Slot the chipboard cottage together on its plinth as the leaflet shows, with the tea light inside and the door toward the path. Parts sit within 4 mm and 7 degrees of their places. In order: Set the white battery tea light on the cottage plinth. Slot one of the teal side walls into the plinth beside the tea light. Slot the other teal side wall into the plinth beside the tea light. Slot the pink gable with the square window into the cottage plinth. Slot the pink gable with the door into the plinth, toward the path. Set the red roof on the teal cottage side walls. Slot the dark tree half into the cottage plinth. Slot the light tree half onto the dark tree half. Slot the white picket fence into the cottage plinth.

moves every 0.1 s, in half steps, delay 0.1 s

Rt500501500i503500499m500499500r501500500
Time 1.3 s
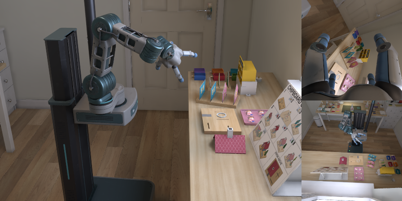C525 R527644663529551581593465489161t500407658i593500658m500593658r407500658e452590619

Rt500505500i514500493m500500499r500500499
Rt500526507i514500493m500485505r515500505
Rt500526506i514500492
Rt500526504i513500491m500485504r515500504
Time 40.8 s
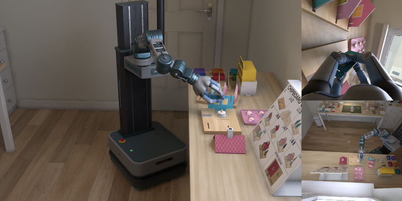C525 R583694666581558493535442427003t500490656i511500656m500511656r488500656e501633724

hold
Rt500520487m501469476r528500480
hold
hold
R500502500502498499500
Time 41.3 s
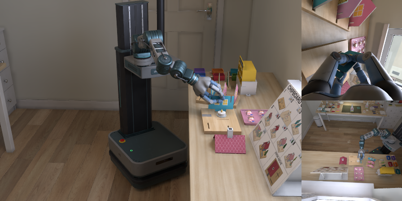C525 R584695666581558493535442427003t500490656i511500656m500511656r488500656e501633724

R500504500506498498500
R500506500506498498500
R500504500
R500506500
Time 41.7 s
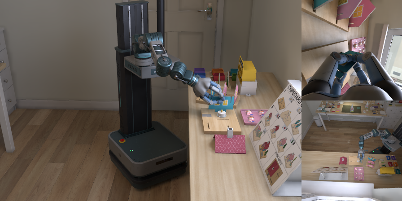C525 R584695666582557496535444425003t500490656i511500656m500511656r488500656e501636723

R500510500
R500512500
R500510500
R500510500
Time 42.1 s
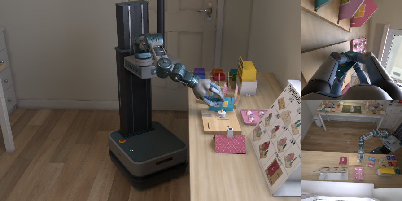C525 R584698666582557496535444425003t500490656i511500656m500511656r488500656e501637722

R500510500
R500508500
R500504500
hold
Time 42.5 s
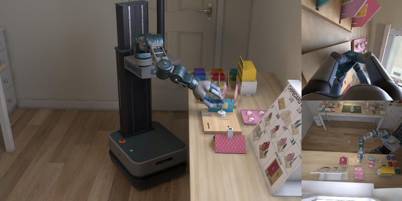C525 R584699666582557496535443425003t500490656i511500656m500511656r488500656e501638722

hold
Rt500511494i483500490m501483490r515500492
Rt500499500i499500500m500501500r500500501
Rt500498500i502500500m500502500r498500500
Rt500496500i504500500m500504500r496500500
Rt500489500i511500500m500510500r489500500
Rt500487500i513500500m500512500r486500500
Ri510500500m500509500r490500500
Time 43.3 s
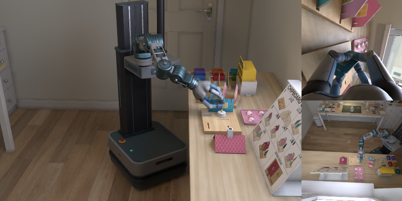C525 R584700666582557496535444425019t500481657i518500657m500519657r481500656e501638722

Rt500497501i504500501m500504501r497500501
Rr501500501
hold
R500496500i499500500m500499500
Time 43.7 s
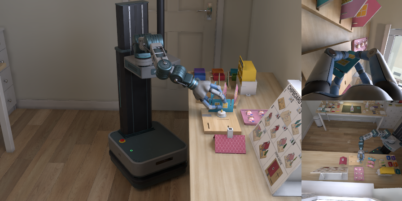C525 R584699666582557496535444425031t500475658i525500658m500525658r475500657e501638722

R500492500
R500480500
R500466500
R500448503e494478508
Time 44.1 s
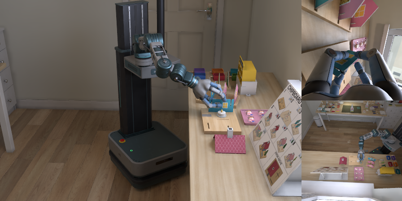C525 R584696666582557496535444425030t500475658i525500658m500525658r475500657e501637722

R502432509e493468514
R507422523
R519422547500498500500
R527434572500496500500
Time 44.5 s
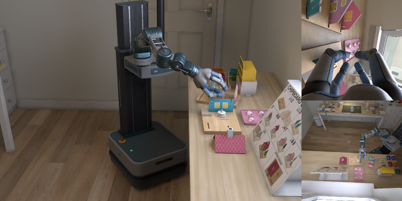C525 R585682669582557496535443425030t500476658i524500658m500525658r475500657e500630725

R532458591500494500500
R537478600
R538490604498496501500
R538494604498494501500
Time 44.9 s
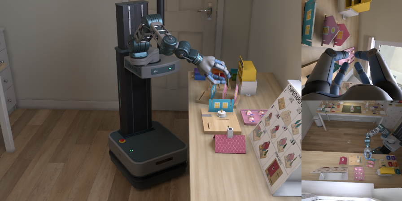C525 R592674688582557498537443427030t500476658i524500658m500525658r475500657e500615737

R538494604500494500500
R538494604500494500500
R537494605500494500500e505470556
R537494605498494501500e505474556
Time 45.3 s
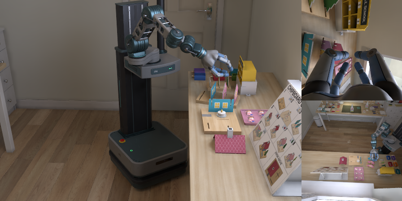C525 R600673711582557501540442429030t500476658i524500658m500525658r475500657e502606750

R538496604e510474555
R538494604501496502500e509480550
R538494604501494502500e509480548
R533494595
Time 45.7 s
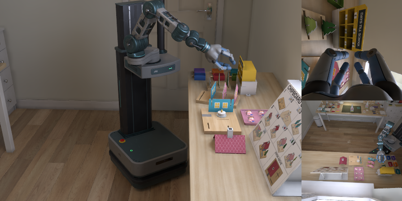C525 R608672733582557503543443430030t500476658i524500658m500525658r475500657e503601762

R531496583
R525496563500498500500
R516496544
R509500526
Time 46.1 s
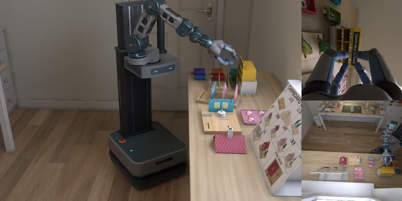C525 R614671749582557505544443431030t500476658i524500658m500525658r475500657e505597770

R505500512
hold
hold
B500500497
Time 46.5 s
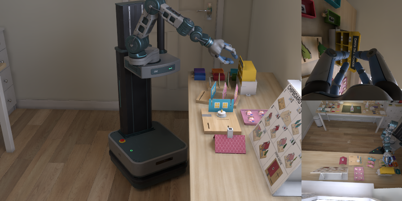C525 R615671751582557505544443431030t500476658i524500658m500525658r475500657e506597771

B500500488
B500500474
B500500461
R497500497 B500500450
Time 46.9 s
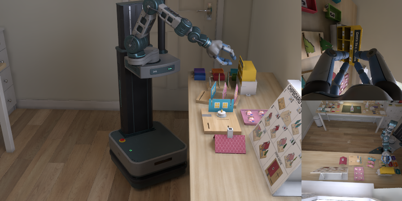C525 R610671745582557501540443429030t500476658i524500658m500525658r475500657e503597770

B500500441
B500500434
B500500429
B500500426
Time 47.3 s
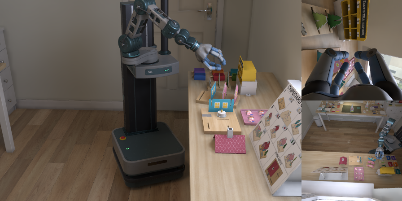C525 R590671723581557485526443422030t500476658i524500658m500525658r475500657e491597769

R497498500 B500500426
B500500429
R500500500 B500500434
B500500441
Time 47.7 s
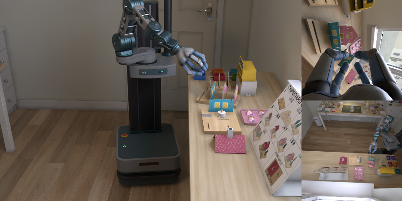C525 R562671704575557468508443418030t500476658i524500658m500525658r475500657e475597770

B500500451
R501500502 B500500462
B500500474
R503500500 B500500487
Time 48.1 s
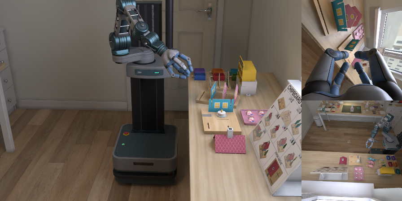C525 R542671695570557457497443418030t500476658i524500658m500525658r475500657e465597773

R504500502 B501500497
B505500501
B510500502
B515500501
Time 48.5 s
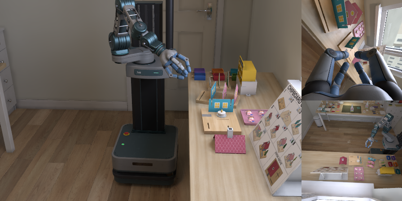C525 R541671693569557456496443418030t500476658i524500658m500525658r475500657e463597773

B520500501
B524500501
B528500501
B533500500
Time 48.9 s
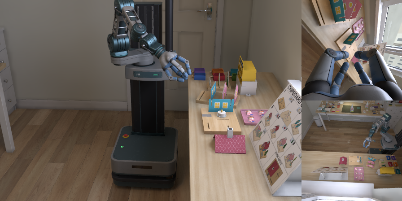C525 R540671683570557456496443418030t500476658i524500658m500525658r475500657e463597764

B538500500
B542500501
B546500501
B549500501
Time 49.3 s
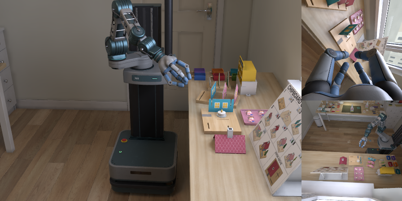C525 R538671666570557457496443418030t500476658i524500658m500525658r475500657e461597748

B553500501
B556500502
B559500502
B562500501
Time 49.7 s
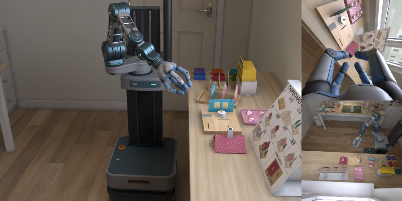C525 R536671642570557457496443418030t500476658i524500658m500525658r475500657e458597724

B564500501
B566500502
B568500502
B570500502
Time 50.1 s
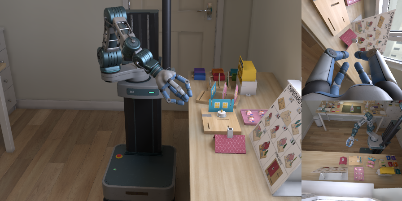C525 R533671614570557457497443418030t500476658i524500658m500525658r475500657e455597696

B571500502
B572500502
B573500501
B573500501
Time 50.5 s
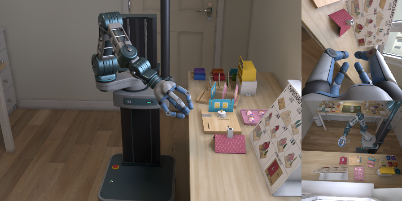C525 R530671582570557457497443418030t500476658i524500658m500525658r475500657e452597664

B572500502
B572500502
B571500502
B570500502
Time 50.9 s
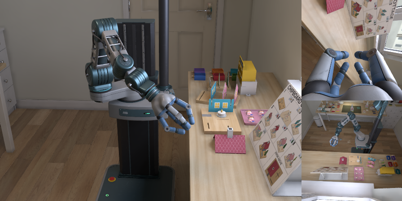C525 R527671550570557458497443418030t500476658i524500658m500525658r475500657e449597632

B569500502
B568500501
B565500501
B563500501
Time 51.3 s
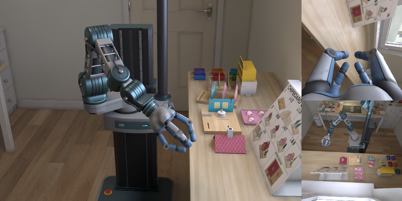C525 R525671519571557458498443418030t500476658i524500658m500525658r475500657e446597601

B560500502
B557500502
B554500501
B551500501
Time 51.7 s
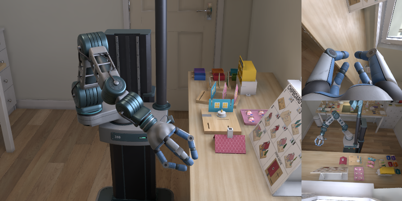C525 R523671493571557458498443418030t500476658i524500658m500525658r475500657e443597573

B547500501
B544500501
B540500501
B535500501
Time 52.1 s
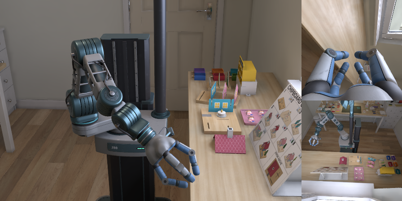C525 R521671473571557459498443418030t500476658i524500658m500525658r475500657e442597552

B530500500
B526500500
B522500500
B517500501
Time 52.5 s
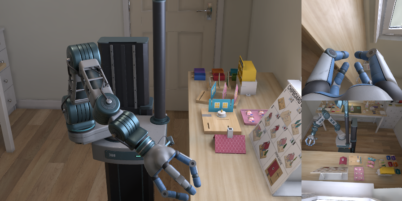C525 R520671460571557459498443418030t500476658i524500658m500525658r475500657e440597538

B512500500
B507500500
hold
hold
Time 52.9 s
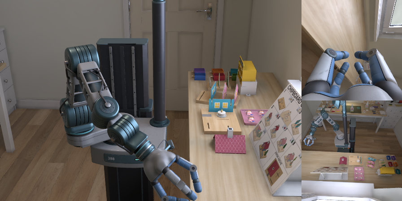C525 R520671455571557459499443418030t500476658i524500658m500525658r475500657e440597532

hold
B500500502
B500500506
B500500513
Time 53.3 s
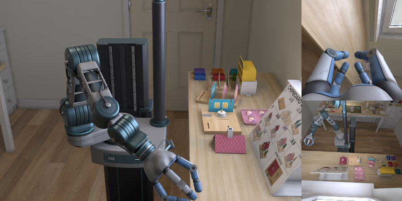C525 R521671455571557459499443418030t500476658i524500658m500525658r475500657e440597532

B500500520
B500500527
R501500502 B500500532
B499500538
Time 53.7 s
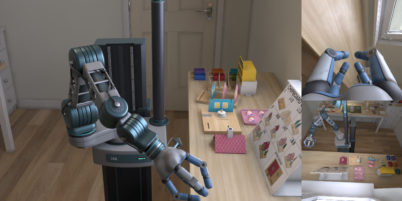C525 R530671460574557464504443418030t500476658i524500658m500525658r475500657e444597531

R503500500 B499500543
B500500549
B500500554
R500500500 B499500558
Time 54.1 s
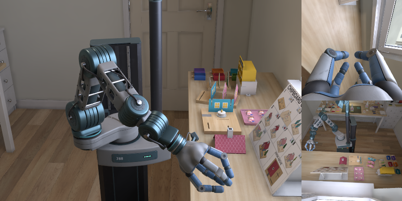C525 R549671471578557475516443420030t500476658i524500658m500525658r475500657e453597529

B499500562
B500500566
B500500570
R501500502 B499500574
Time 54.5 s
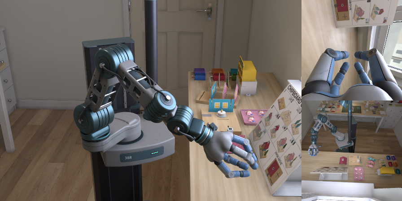C525 R572671491581557491531443424030t500476658i524500658m500525658r475500657e466597529

B499500577
B499500579
B499500580
B499500582
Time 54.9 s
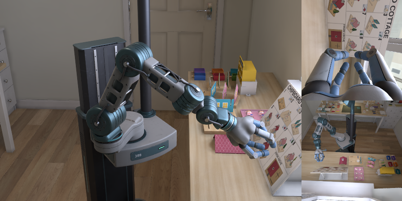C525 R595671520581557510549443434030t500476658i524500658m500525658r475500657e482597532

B500500583
B500500583
B499500583
B499500583
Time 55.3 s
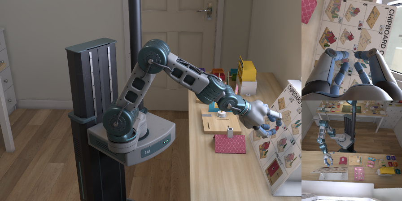C525 R610671557576557531564443448030t500476658i524500658m500525658r475500657e498597539

B499500582
B499500580
B499500577
B499500574
